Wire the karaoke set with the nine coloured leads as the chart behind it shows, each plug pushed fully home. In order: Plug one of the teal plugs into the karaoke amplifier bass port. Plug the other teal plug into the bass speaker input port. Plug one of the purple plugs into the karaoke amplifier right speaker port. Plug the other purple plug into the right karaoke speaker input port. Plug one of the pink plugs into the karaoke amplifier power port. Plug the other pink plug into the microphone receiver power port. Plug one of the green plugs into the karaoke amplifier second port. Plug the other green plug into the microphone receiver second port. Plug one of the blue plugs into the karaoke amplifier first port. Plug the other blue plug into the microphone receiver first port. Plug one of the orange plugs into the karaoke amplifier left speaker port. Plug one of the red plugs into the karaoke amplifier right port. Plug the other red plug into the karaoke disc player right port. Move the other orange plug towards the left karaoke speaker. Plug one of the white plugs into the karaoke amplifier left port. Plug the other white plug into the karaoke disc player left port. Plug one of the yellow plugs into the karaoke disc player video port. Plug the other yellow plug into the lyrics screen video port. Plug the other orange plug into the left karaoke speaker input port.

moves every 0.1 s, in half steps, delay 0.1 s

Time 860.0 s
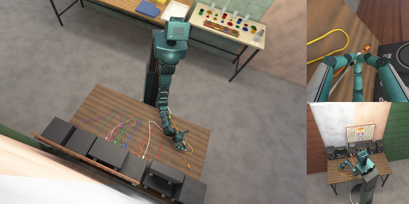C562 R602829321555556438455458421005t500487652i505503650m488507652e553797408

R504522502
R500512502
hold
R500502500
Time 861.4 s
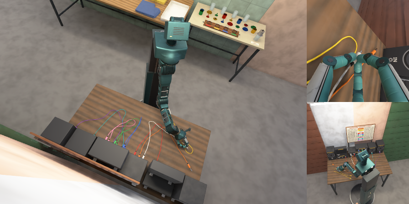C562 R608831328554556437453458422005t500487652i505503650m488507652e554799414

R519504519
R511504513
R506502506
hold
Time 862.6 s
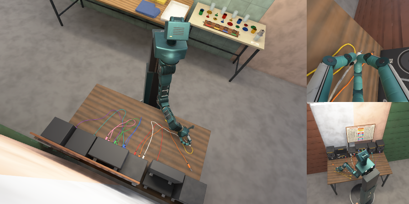C562 R611824329552556435450459424005t500487652i505503650m488507652e555799416

R487480445500510500500
R485488443500510500500
R487494441500512500500
R487500441498512500500
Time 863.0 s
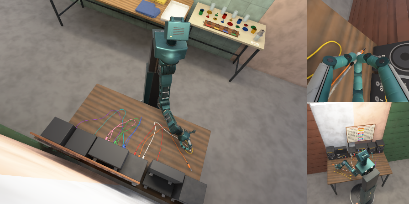C562 R608819318547556432445459428005t500487652i505503650m488507652e556796406

R487508443498510500500
R485514443500510502500
R487524449500510502500m506497497
R490532455500508500500t500505498i499499499m507496497
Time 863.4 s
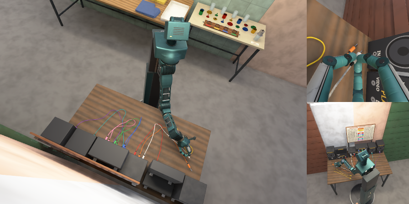C562 R605820305541556428439458432005t500487652i505503650m488507652e557792398

R492538470500506500500t500506498i497499499m508495496
R495536482500504500500t500507497i497498498m509495495
R496532492t500506497i498499499m508496496
R498522496500502500500t500504498i502501501m505497498
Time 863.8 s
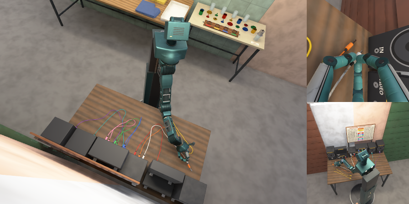C562 R604828298538556426436458435004t500488652i504502649m488507652e558790394

R500512498
hold
R500500500m505497497
hold
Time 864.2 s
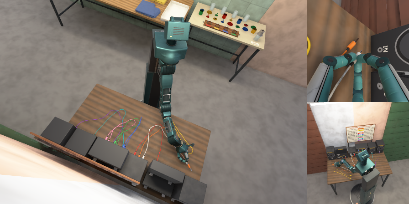C562 R603831297538556426436458436005t500487652i505503650m488507653e558790393

R500500498
R511502491
R521504479
R530508472
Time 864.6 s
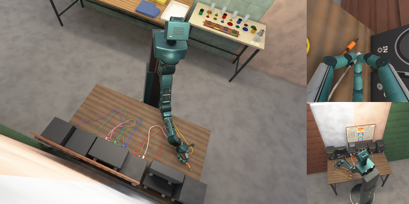C562 R605831296537556426436458436005t500487652i505503650m488507652e559788391

R532510468
R528512471i499500499m506497497
R521512477t500505498i498499499m507496497
R515512487t500506497i497499498m508495496
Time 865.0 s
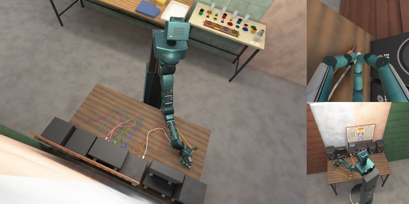C562 R610834290537556426436458436005t500487652i505503650m488507652e562784385

R508514492t500504498i501500500m505497497
R502514498
R500512498500500498500t500503499m504498498
R500514500t500501500i499500500m502499500
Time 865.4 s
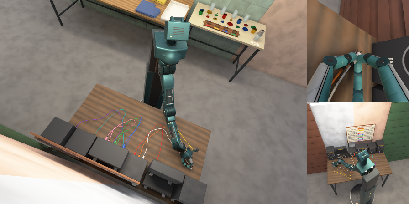C562 R613837288538556426436458436005t500487652i505503649m488507652e564780381

R498516500t500499500m500500501
R498516502i500500499m499500500
Rt500498500i502501500m499501499
R502508502
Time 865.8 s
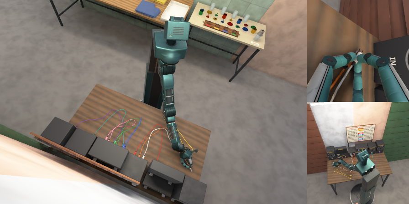C562 R612838287538555426435458436008t500486653i506503650m486508654e564779380

Rt500502499i503502502m503498498
Rt500506498i498499500m508495497
Rt500506497i496498498m509495496
R500498502t500506497i494496497m509495496
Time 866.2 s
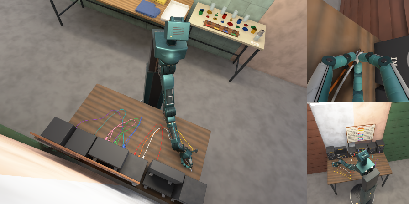C562 R613839288538555426435459436009t500487652i509505651m487507652e564779380

R500492502t500507497i493496496m510494495
R500482500t500506498
R500472500t500505498i496497498m508495496
R500468500
